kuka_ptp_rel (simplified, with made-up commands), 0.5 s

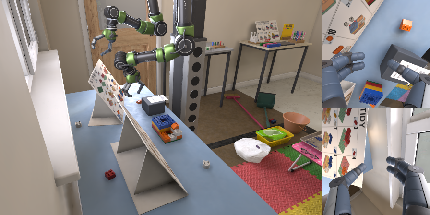R joints -7 -22 136 5 -109 7, 410 -170 342, 70 9 -70, 71 -3 70, 46, tips 0 -32 146, 12 31 147, -12 32 147. L joints -28 -12 93 28 -109 47, 272 66 112, 0 0 -100, -96 -29 0, 46, tips 0 32 129, 12 -31 130, -12 -31 130. Torso joints 800. Base. Camera 629 1199 660, -38 -80 -47, -91 42 1

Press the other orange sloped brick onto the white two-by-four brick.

R: PTP_REL {A1 -0.06, A2 -0.01, A3 0.02, A4 -0.02, A5 0.00, A6 0.06}
L: PTP_REL {A1 -21.28, A2 9.63, A3 -16.52, A4 -16.18, A5 -1.31, A6 -26.01}
